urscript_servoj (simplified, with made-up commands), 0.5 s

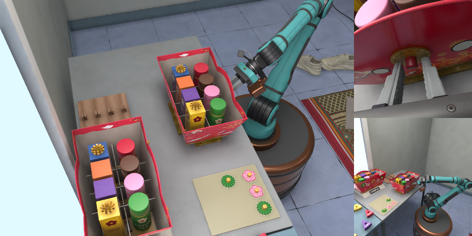R joints -17 -50 139 -34 40 -122, 366 11 111, 84 -11 -53, -29 -92 -26, 26. Base. Camera 1160 734 1188, -38 -51 -77, -81 59 1
servoj([-0.3009, -0.8666, 2.4305, -0.5869, 0.7037, -2.1223])
rq_move(195)
set_base([0.000, 0.000, 0.0000])

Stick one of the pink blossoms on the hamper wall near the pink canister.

servoj([-0.4082, -0.8948, 2.4312, -0.6667, 0.7886, -2.0177])
